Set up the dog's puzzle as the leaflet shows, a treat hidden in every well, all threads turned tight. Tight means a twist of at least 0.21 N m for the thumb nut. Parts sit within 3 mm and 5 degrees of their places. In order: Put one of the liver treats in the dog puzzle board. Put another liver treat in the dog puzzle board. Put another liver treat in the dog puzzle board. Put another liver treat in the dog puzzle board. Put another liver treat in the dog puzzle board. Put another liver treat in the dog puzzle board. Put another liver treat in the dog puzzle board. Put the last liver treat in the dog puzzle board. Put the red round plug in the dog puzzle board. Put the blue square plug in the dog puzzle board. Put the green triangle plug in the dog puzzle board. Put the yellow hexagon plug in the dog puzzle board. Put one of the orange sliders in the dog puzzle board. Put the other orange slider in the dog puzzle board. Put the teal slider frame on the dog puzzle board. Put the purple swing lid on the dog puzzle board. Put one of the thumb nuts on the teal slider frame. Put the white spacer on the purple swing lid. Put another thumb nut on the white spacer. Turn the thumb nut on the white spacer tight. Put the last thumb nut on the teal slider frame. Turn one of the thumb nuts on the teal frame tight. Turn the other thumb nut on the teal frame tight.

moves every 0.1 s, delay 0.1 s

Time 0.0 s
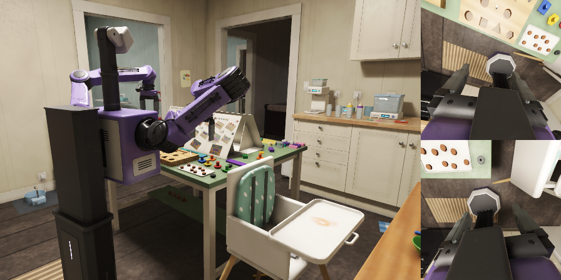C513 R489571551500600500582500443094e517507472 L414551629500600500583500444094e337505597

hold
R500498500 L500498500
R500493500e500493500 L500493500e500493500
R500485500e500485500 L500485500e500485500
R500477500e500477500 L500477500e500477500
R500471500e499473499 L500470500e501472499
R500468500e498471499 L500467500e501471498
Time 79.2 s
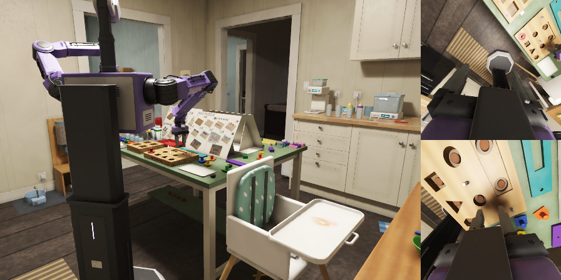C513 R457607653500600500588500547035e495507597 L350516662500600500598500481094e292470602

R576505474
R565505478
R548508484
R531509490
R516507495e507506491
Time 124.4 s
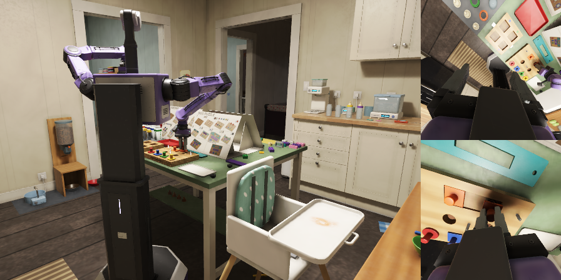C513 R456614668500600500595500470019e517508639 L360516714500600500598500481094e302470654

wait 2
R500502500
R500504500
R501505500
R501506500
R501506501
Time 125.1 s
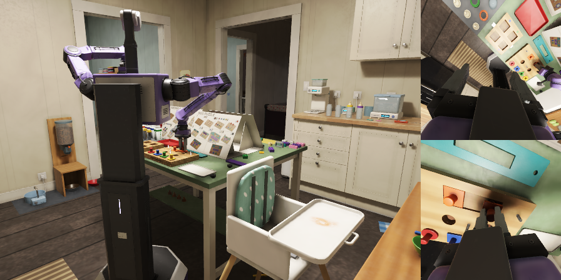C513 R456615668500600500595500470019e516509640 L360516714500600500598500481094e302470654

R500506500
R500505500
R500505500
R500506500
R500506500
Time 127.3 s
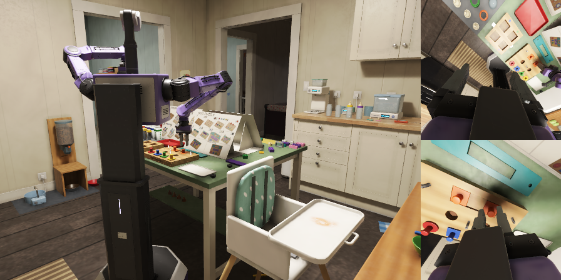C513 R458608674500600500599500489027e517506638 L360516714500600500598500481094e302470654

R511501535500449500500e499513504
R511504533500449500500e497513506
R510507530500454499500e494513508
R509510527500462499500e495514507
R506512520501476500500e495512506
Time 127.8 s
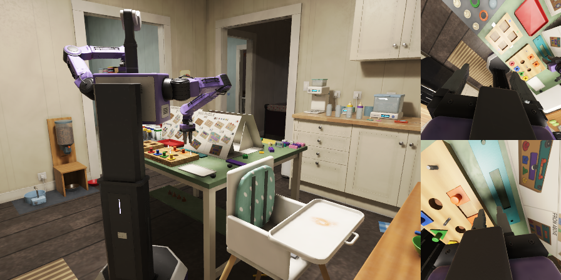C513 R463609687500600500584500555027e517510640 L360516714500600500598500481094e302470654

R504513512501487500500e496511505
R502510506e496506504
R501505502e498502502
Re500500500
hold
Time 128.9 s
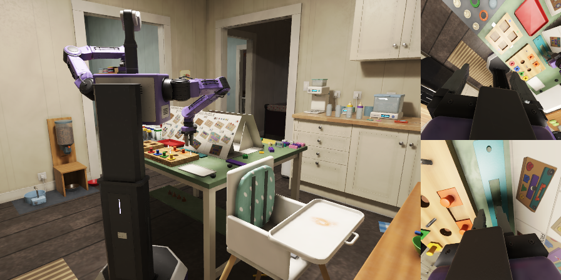C513 R464615692500600500574500568027e515514642 L360516714500600500598500481094e302470654

R499538499e491522508
R499536499e492522506
R500527500500500500500
R500515500
hold
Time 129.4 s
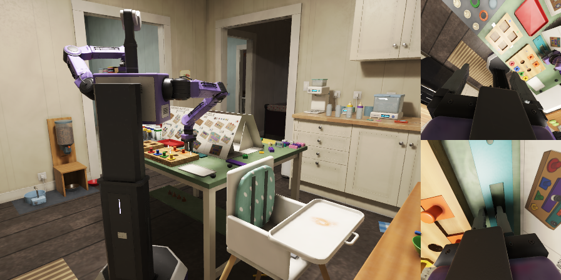C513 R464628692500600500574500568027e512521645 L360516714500600500598500481094e302470654

hold
hold
R500500500500500500473
hold
hold
hold
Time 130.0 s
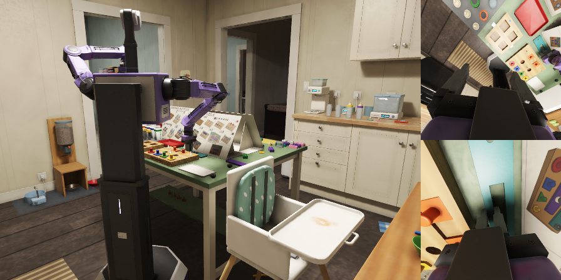C513 R464629691500600500574500568016e511522645 L360516714500600500598500481094e302470654

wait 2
R500491500
R499480499
R496460496
R490447489500499500500e511471490
R475448476500498500500e508471492
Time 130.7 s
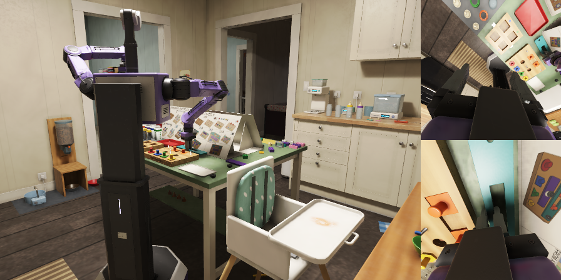C513 R463621691500600500574500567015e512519644 L360516714500600500598500481094e302470654

R462460462e502477497
R456478455499498500500e492484506
R457492457499498500500e487492511
R468503468e488498511
R480507480e490503509
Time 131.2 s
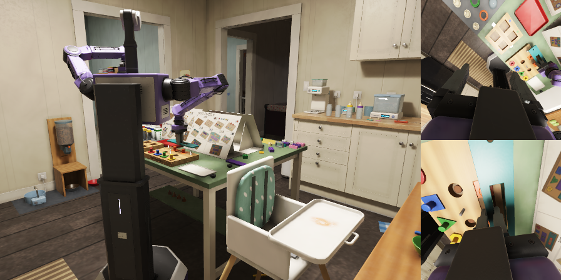C513 R448609676500600500572500569015e513510644 L360516714500600500598500481094e302470654

R490506490e496505504
Re498502502
R499501498
hold
hold
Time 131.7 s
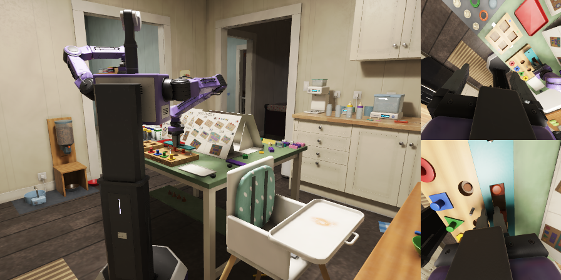C513 R445610673500600500572500570015e510510646 L360516714500600500598500481094e302470654

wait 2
R500500500
R500502500
R500504499
R500506499
R501506499
R501506499
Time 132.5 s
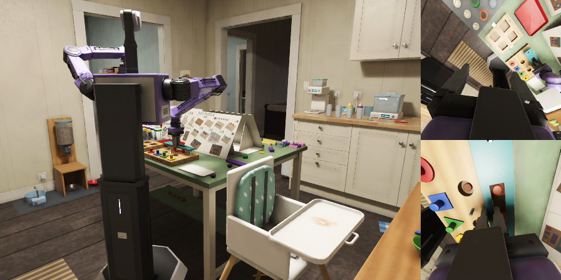C513 R445612672500600500572500570015e510511646 L360516714500600500598500481094e302470654

R501506500
R500507500
R500507500
R500507500
R500507500
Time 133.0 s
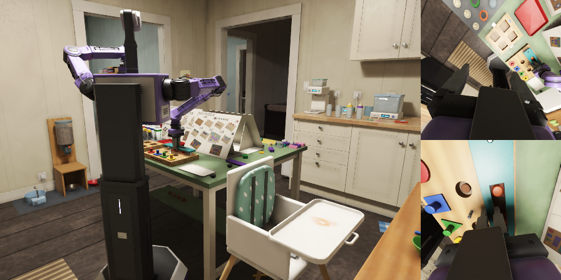C513 R445614672500600500572500570015e509512647 L360516714500600500598500481094e302470654

R500507500
R500507500
R500506500
R500506500
R500506499e500507500
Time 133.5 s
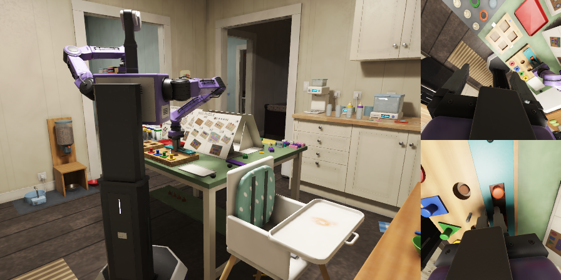C513 R445617672500600500572500570015e509514648 L360516714500600500598500481094e302470654

R500507499
hold
hold
hold
hold
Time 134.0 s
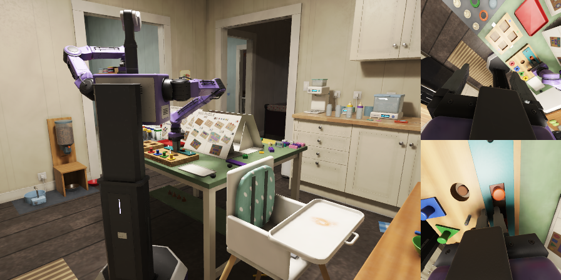C513 R445620672500600500572500570015e509516648 L360516714500600500598500481094e302470654

R500500500500500500510
hold
hold
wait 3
R500491500
R502482499
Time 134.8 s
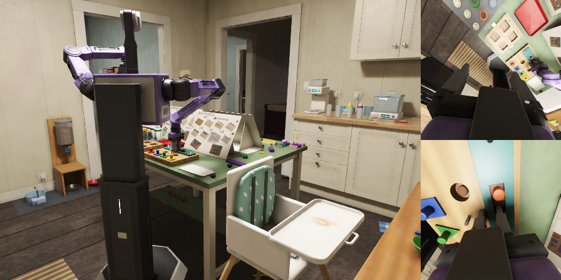C513 R445620672500600500572500570025e509516648 L360516714500600500598500481094e302470654

R516471493
R534467486500500500530e534478466
R554474478e546485448
R568485472500501500500e552494432
R576495468e550503420
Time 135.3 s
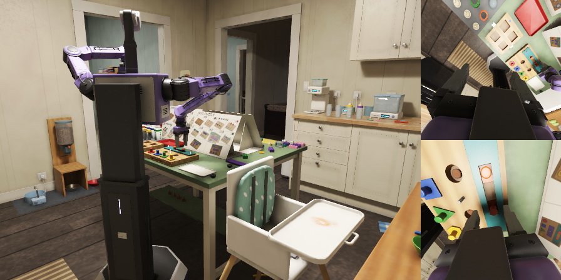C513 R456609668500600500572500570055e518509639 L360516714500600500598500481094e302470654

R579499467500502500500e544510409
R579500467e534519401
R578501467499502499500
R578501466
R578502466499501499500
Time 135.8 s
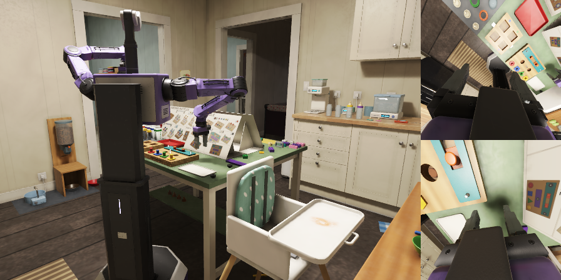C513 R488608655499600501573500568055e535514601 L360516714500600500598500481094e302470654

R578502466
R579502466499501499500
R579501466499502499500
R578502466
R572505469
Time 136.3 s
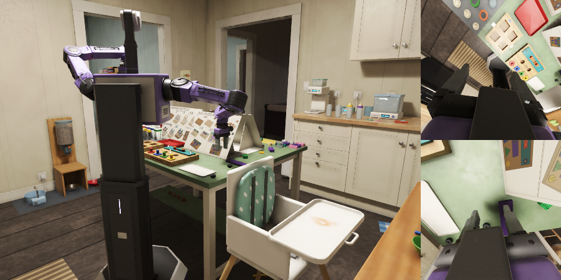C513 R520608642499600501574500567055e530529564 L360516714500600500598500481094e302470654

R561510473
R543514481
R526515488
R512511494
hold
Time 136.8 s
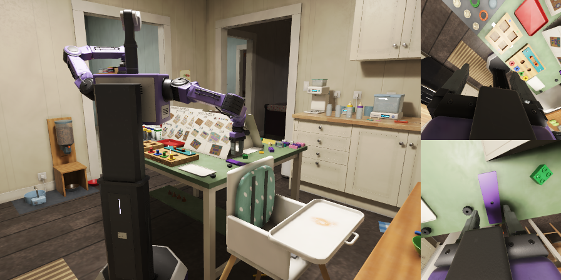C513 R540613634499600500575500566055e525532555 L360516714500600500598500481094e302470654

hold
hold
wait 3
R500508501
R500517501500501500500
R500530502
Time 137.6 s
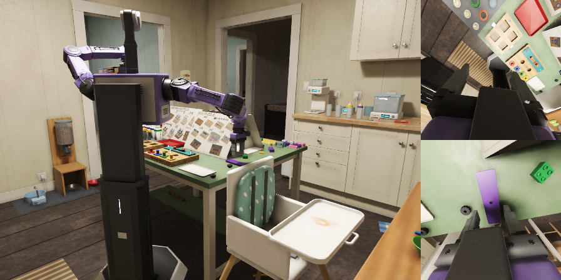C513 R540614633500600500575500566055e525532555 L360516714500600500598500481094e302470654

R500538502
R500535502e508500516
R500526501
R500515500
hold
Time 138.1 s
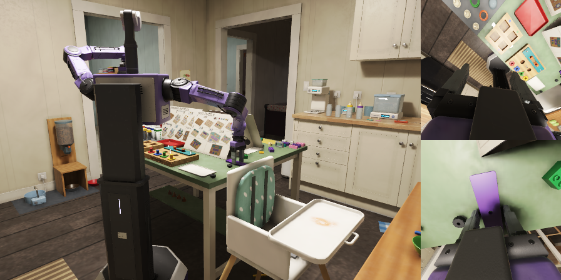C513 R540627634500600500575500566055e528532562 L360516714500600500598500481094e302470654

hold
hold
hold
R500500500500500500460
R500500500500500500460
R500500500500500500460
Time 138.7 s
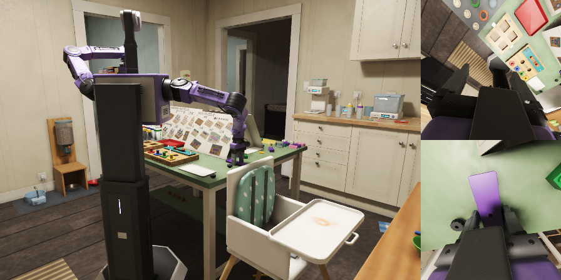C513 R540629634500600500575500566045e528532562 L360516714500600500598500481094e302470654

R500500500500500500490
R500500500500500500490
R500500500500500500490
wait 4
R500491500
R499480500
R494462501
R486448503
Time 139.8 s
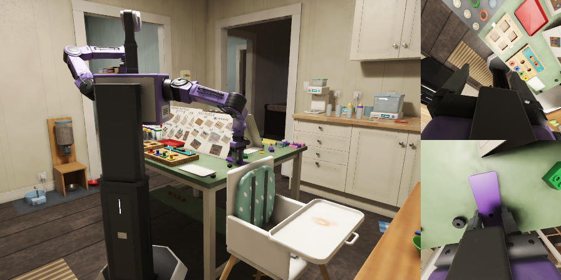C513 R540625634500600500575500566045e528532561 L360516714500600500598500481094e302470654

R467449509e494498487
R449459514500499500500
R433476519
R425489522500498500500
R421496523
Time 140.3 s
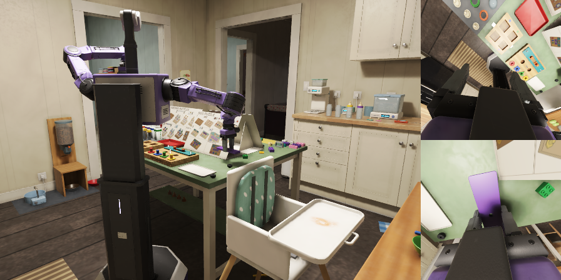C513 R523608639501600501575499566045e526530557 L360516714500600500598500481094e302470654

R419499523
R419499522500499501500
R418499522
R419499522500498501500
R419500522
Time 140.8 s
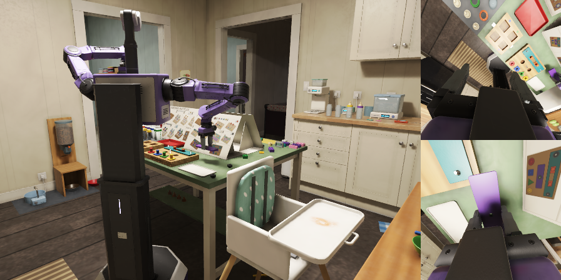C513 R491608649501600500574499567045e535520583 L360516714500600500598500481094e302470654

R418500522
R418500521500499501500e463479604
R417500521500498502500e452490594
R418500520e446496582
R425500519e446501567
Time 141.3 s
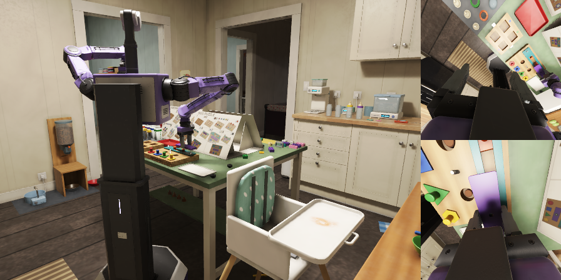C513 R458608658501600500572499569045e526509627 L360516714500600500598500481094e302470654

R436501517e450502552
R453503512e462505535
R468504508e474506522
R483503504
hold
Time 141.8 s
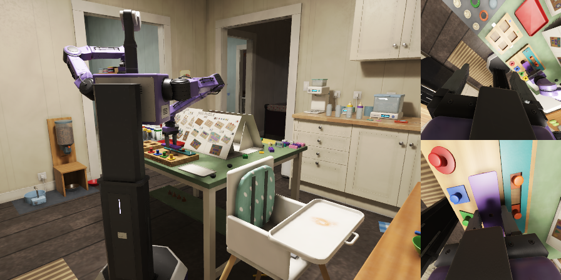C513 R437609663500600500572500570045e507509648 L360516714500600500598500481094e302470654

hold
hold
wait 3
R500501500
R500503500
R501505499
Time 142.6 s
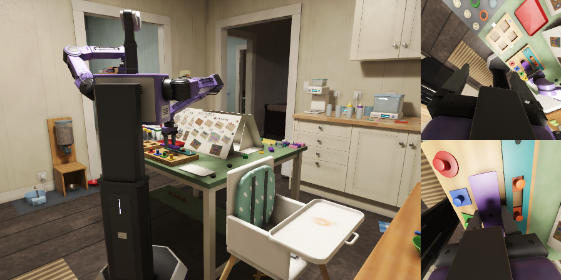C513 R436609664500600500572500569045e506510649 L360516714500600500598500481094e302470654

R501506499500499500500
R501507499
R500507500
R500507500
R500507500
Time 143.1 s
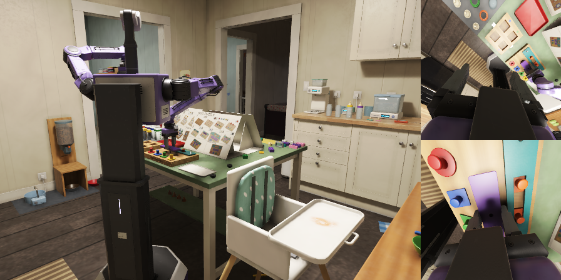C513 R436612664500600500571500570045e505512650 L360516714500600500598500481094e302470654

R500507500
R500507500
R500507500
R500507500
R500507500
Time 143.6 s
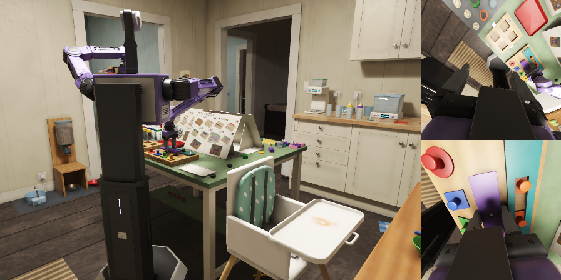C513 R436615664500600500571500570045e505513650 L360516714500600500598500481094e302470654

R500507500
R500507500
R500507499
R500507499
R500507500e500506501
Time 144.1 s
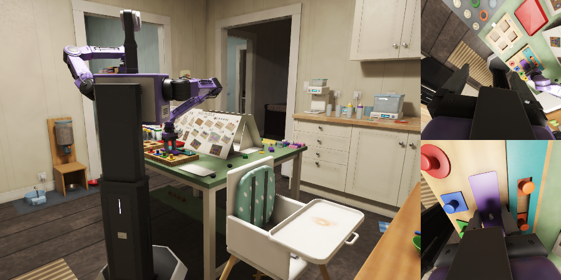C513 R436618664500600500571500570045e504515651 L360516714500600500598500481094e302470654

R500505500e501507499
R500503500
hold
hold
hold
